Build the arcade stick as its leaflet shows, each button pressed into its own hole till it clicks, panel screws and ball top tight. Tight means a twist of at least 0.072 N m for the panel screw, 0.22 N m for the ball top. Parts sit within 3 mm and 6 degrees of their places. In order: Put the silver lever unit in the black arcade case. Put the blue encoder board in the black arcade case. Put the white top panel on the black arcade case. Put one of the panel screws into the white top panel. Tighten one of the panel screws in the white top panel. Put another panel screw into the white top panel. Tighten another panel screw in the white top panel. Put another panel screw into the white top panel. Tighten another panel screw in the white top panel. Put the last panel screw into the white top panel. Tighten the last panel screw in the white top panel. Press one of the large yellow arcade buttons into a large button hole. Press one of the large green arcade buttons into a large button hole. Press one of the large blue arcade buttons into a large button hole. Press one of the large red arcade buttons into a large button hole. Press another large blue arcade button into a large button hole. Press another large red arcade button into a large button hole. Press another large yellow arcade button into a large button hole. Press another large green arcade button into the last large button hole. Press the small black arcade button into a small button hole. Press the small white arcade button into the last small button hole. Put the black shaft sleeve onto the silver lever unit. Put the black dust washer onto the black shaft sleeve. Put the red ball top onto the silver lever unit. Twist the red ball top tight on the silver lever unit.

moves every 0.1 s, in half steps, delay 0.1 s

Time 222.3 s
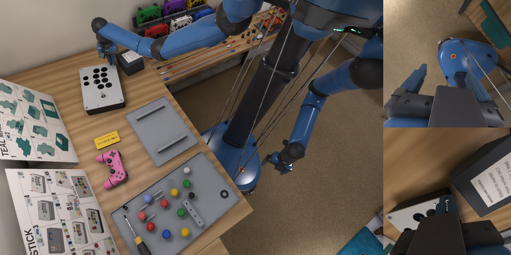C561 R411724465500600501600500507008e484663431 L629759332500600500411500545094e663676400

R502498499500608500500
R502498499500608500500
R500498497500608500500
R500498497500608500500
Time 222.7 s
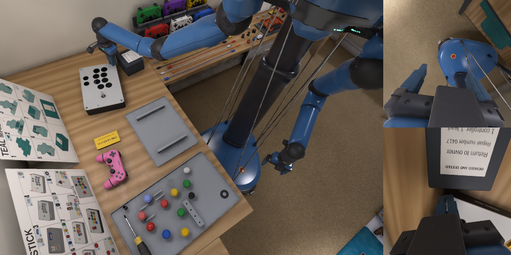C561 R411724465500600500573500432008e484664431 L629759332500600500411500545094e663676400

R499498498500608500500
R500498500500608500500
R500498500498600501510
R499498498500566500507
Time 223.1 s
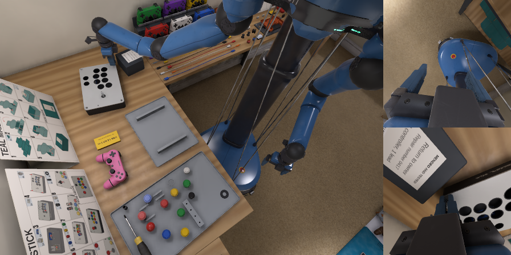C561 R411724465500600500500500400008e484663431 L629759332500600500411500545094e663676400

R499498498500528500500
R499498498500508500500
hold
hold
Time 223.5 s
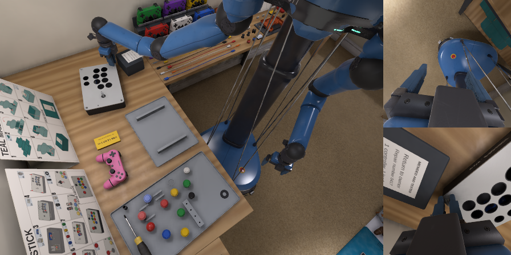C561 R411724464500600500478500402015e484663431 L629759332500600500411500545094e663676400

R503500500
hold
hold
hold
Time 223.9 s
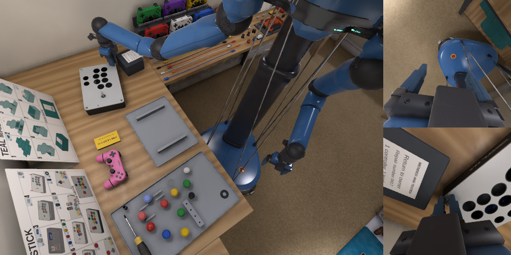C561 R412724464500600500478500402015e484663431 L629759332500600500411500545094e663676400

R500498500500454500500
R500500500500408500500
R500500500500392500500
R500500500500390500500
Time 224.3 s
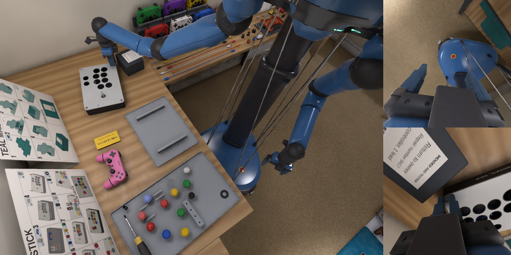C561 R412724464501600500523500403015e484663431 L629759332500600500411500545094e663676400

R500498500498390501500
R500498500498392501500
R500500500500392500500
R500500500500390500500
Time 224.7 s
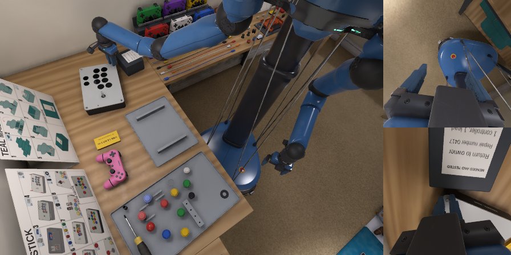C561 R411724465500600500587500452015e484663431 L629759332500600500411500545094e663676400

R500498500500390500500
R500498500500392500500
R500500500500390500500
R500500500500390500500
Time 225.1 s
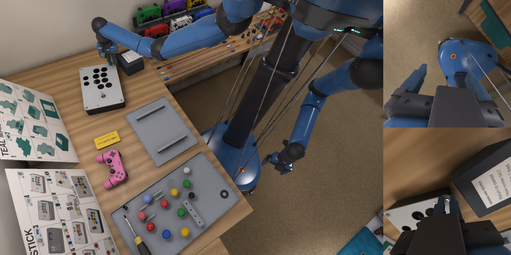C561 R411724464500600500595500533015e484663431 L629759332500600500411500545094e663676400

R500500500500392500500
R500500500500392500500
R500500500500390500500
R500500500500390500500
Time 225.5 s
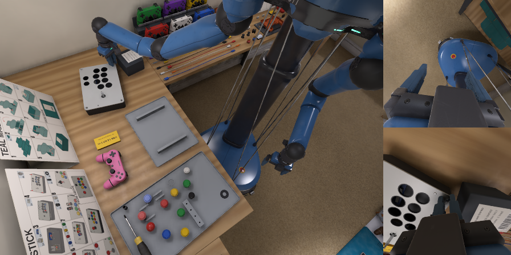C561 R411724464500600500539500592015e484663431 L629759332500600500411500545094e663676400

R500498500500390500500
R500498500500390500500
R500500500500392500500
R500500500500392500500
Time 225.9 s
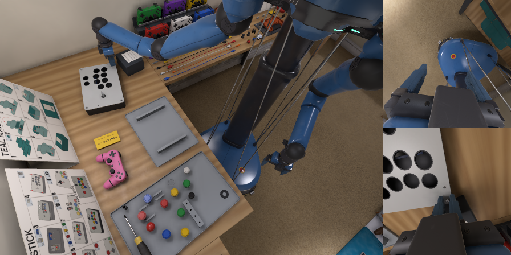C561 R411724464500600500458500591015e484663431 L629759332500600500411500545094e663676400

R500498500500390500500
R500498500500390500500
R500500500500390500500
R502500499500390500500
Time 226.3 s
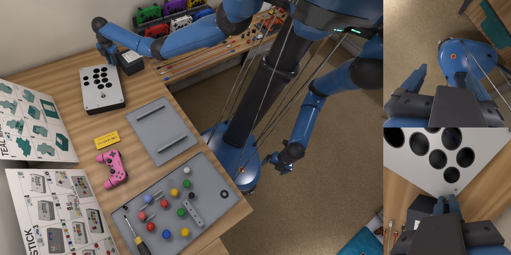C561 R411724465500600500404500530015e484663431 L629759332500600500411500545094e663676400

R502500499500390500500
R500500500500392500500
R500498500500392500500
R500498500500398500485
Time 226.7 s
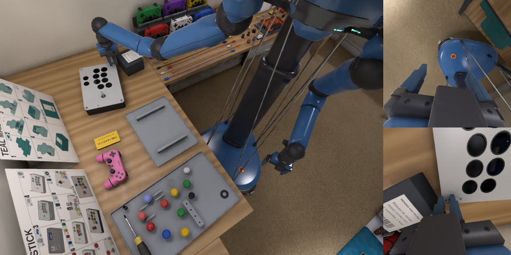C561 R411724464500600500414500449015e484663431 L629759332500600500411500545094e663676400

R500500500500440500500
R500500500498494501500
R500500500498548501500
R500500500501588502500
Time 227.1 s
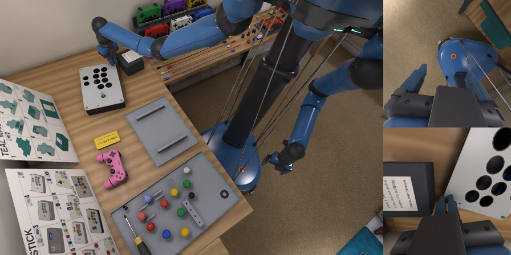C561 R411724465500600499432500427008e484663431 L629759332500600500411500545094e663676400

R500500500500606500500
R500500500500608500500
R500500500500608500500
R500500500500608500500
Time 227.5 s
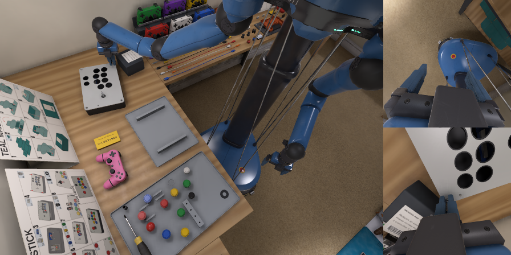C561 R411724465500600500400500497008e484664431 L629759332500600500411500545094e663676400

R500500500500608500500
R500500500500608500500
R500500500500608500500
R500500500500608500500
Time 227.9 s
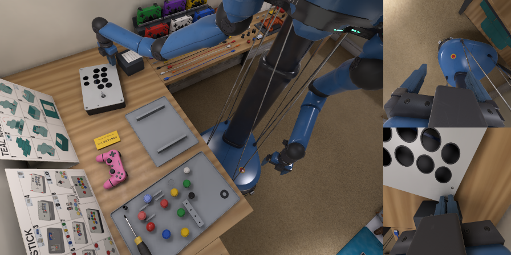C561 R411724465499600500430499572008e484664431 L629759332500600500411500545094e663676400

R500500500500608500500
R502500499500608500500
R502500499500608500500
R502500499500608500500
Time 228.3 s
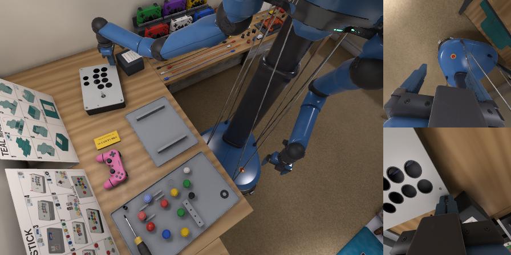C561 R411724465500600501505499600008e484664431 L629759332500600500411500545094e663676400

R502500499498608501500
R502500499498608501500
R502500499499608498500
R502498499499608498500
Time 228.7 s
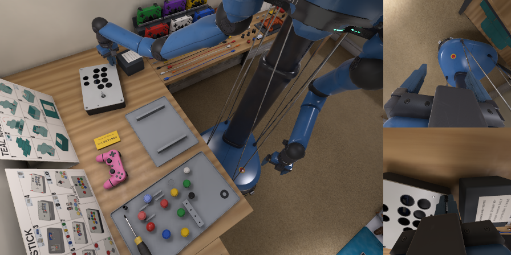C561 R411724465500600501577500564008e484664431 L629759332500600500411500545094e663676400

R502498499500608500500
R502498499500608500500
R502498499500608500500
R500498497500608500500
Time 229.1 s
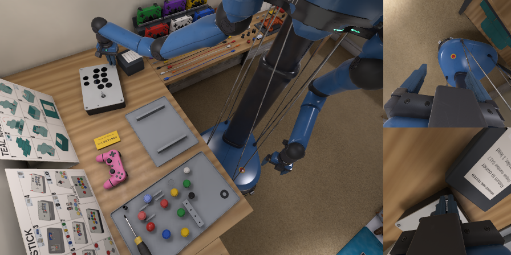C561 R411724465501600500599500486008e484663431 L629759332500600500411500545094e663676400

R500498497500606500500
R500498497498608501500
R500498500498608501500
R500498500500608500500
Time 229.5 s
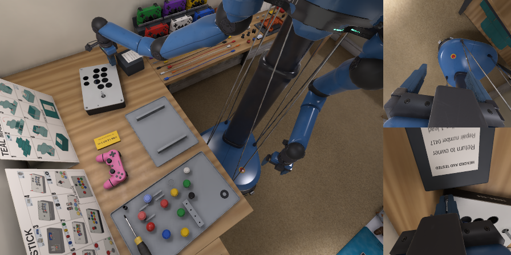C561 R411724465500600500557500418008e484663431 L629759332500600500411500545094e663676400

R499498498500608500500
R499498498500600500510
R499498498500566500507
R499498498500528500500
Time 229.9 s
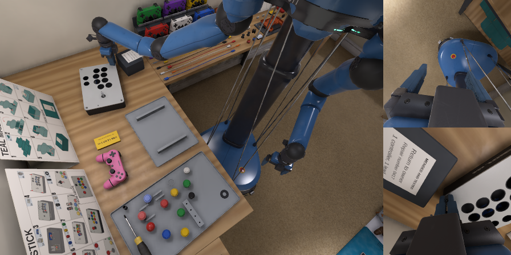C561 R411724465500600499485499401008e484663431 L629759332500600500411500545094e663676400

R502500499500508500500
hold
R501500502
hold
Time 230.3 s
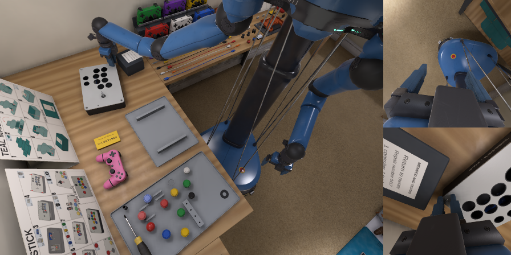C561 R411724464500600499478499402017e484663431 L629759332500600500411500545094e663676400

hold
hold
R500498500500456500500
R500498500500414500500
R500500500500400500500
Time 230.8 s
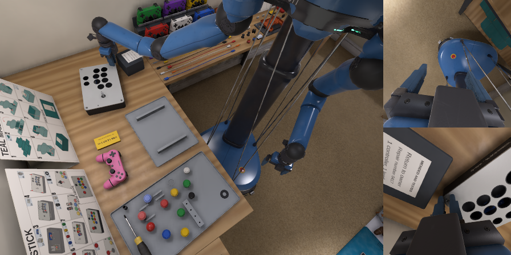C561 R411724465500600499492499400015e484663431 L629759332500600500411500545094e663676400

R500500500500398500500
R500500500500398500500
R500500500500398500500
R502500499500398500500
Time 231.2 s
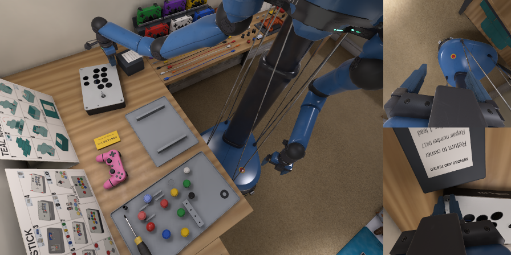C561 R411724465500600500564500423015e484663431 L629759332500600500411500545094e663676400

R502500499500398500500
R500498500500398500500
R500498500500398500500
R500500500500398500500
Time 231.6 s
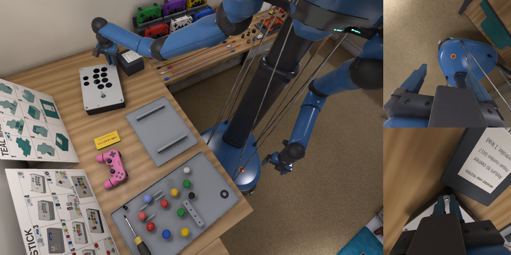C561 R411724464500600500600500490015e484663431 L629759332500600500411500545094e663676400

R500500500500398500500
R500498500500398500500
R500498500499398498500
R500500500499398498500
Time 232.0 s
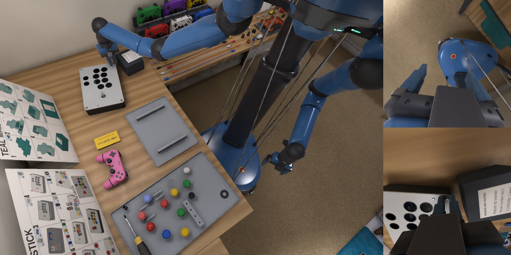C561 R411724464500600500578500563015e484664431 L629759332500600500411500545094e663676400

R500500500500398500500
R500500500500398500500
R500500500500398500500
R500498500500400500500
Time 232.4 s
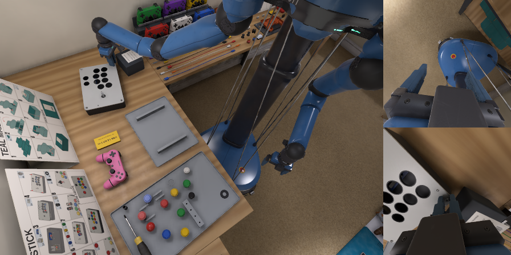C561 R411724464500600500511500599015e484663431 L629759332500600500411500545094e663676400

R500500500500400500500
R500500500500398500500
R500498500500398500500
R500498500500398500500
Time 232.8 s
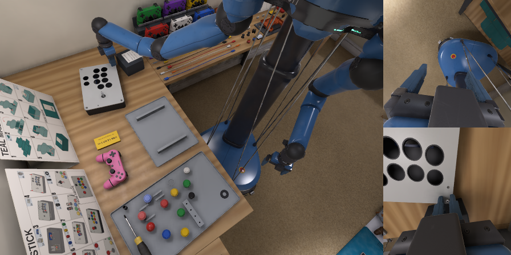C561 R411724464500600500438500579015e484663431 L629759332500600500411500545094e663676400

R500500500500398500500
R500500500500398500500
R500500500500398500500
R500500500500398500500
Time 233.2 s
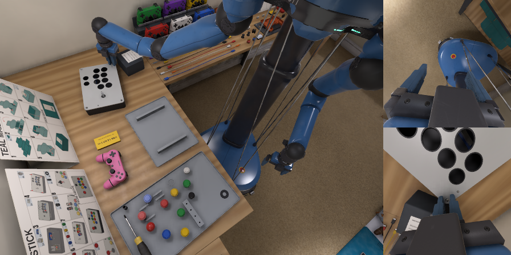C561 R411724464500600500401500512015e484663431 L629759332500600500411500545094e663676400

R500500500500402500500
R500502500500426500500
R502504499500452500500
R502502499500476500500
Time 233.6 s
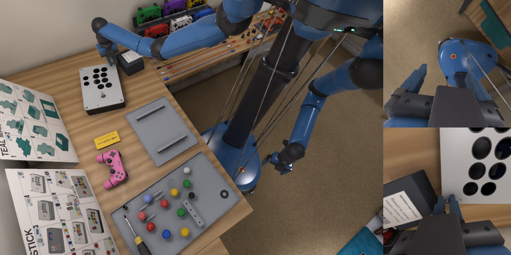C561 R411724464500600500416500446015e484663431 L629759332500600500411500545094e663676400

hold
hold
R501502502500502500485
hold
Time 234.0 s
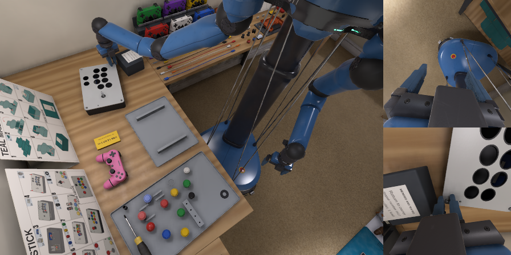C561 R411724464500600500422500437015e484663431 L629759332500600500411500545094e663676400

hold
hold
R500502500500508500500
R500502500500546500500
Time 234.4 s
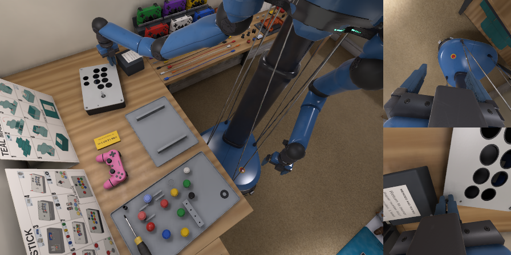C561 R411724465500600500421500438008e484664431 L629759332500600500411500545094e663676400

R500502500500586500500
R500502500500606500500
R500502500500610500500
R500502500500610500500
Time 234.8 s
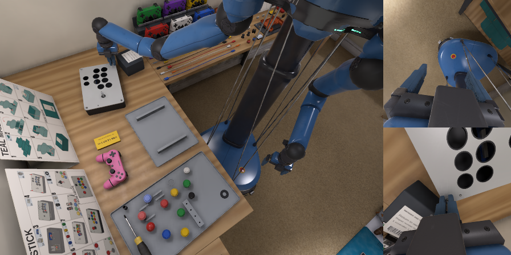C561 R411724465500600500400500497008e484664431 L629759332500600500411500545094e663676400

R500502500500610500500
R500502500500610500500
R500502500500610500500
R500502500500610500500
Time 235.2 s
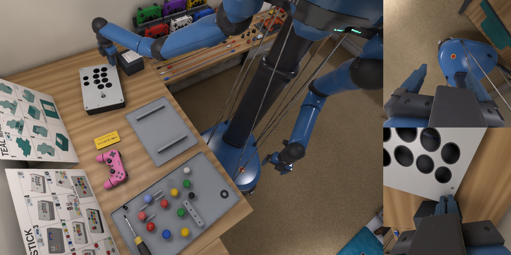C561 R411724465500600500431500572008e484663431 L629759332500600500411500545094e663676400

R500502500500610500500
R500502500500610500500
R502502499500608500500
R502502499500608500500
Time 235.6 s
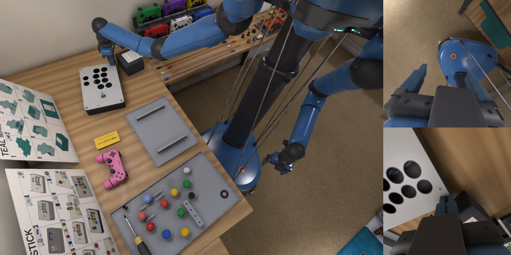C561 R411724465500600500506500600008e484663431 L629759332500600500411500545094e663676400

R502502499500610500500
R502502499500610500500
R500502500500608500500
R500502500500608500500
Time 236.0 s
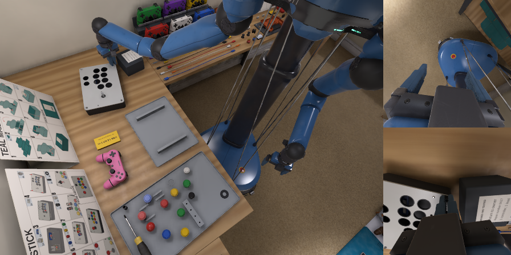C561 R411724465500600500578500563008e484664431 L629759332500600500411500545094e663676400

R502502499500608500500
R502502499500608500500
R502502499500608500500
R502502499500608500500
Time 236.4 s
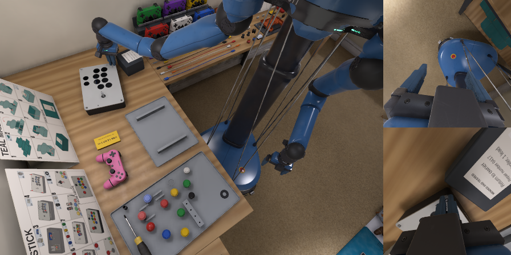C561 R411724465500600500599500485008e484663431 L629759332500600500411500545094e663676400

R502502499500606500500
R502502499500592500500
R502502499500576500500
R502502499500570500500
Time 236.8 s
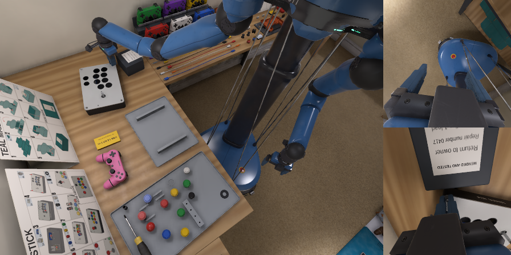C561 R411724465500600500563500422008e484663431 L629759332500600500411500545094e663676400

R502502499500568500500
R502502499499562498500
R499502498499558498500
R499502498500550500500
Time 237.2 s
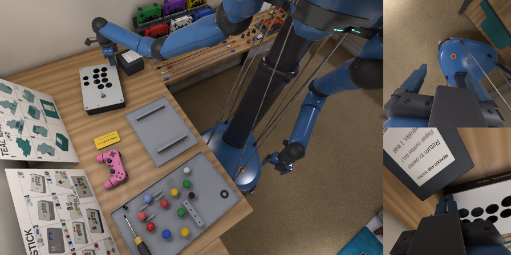C561 R411724465500600500519500402008e484663431 L629759332500600500411500545094e663676400

R500502500500544500500
R502502499500542500500
R502502499500538500510
R502502499500522500507
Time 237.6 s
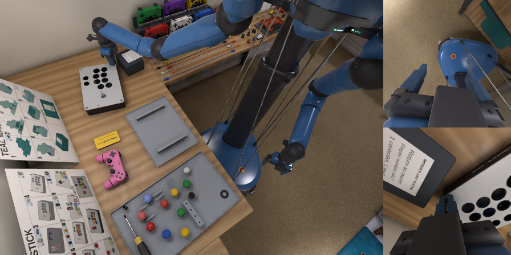C561 R411724465500600500485500401008e484663431 L629759332500600500411500545094e663676400

hold
hold
hold
R497502500500500500500
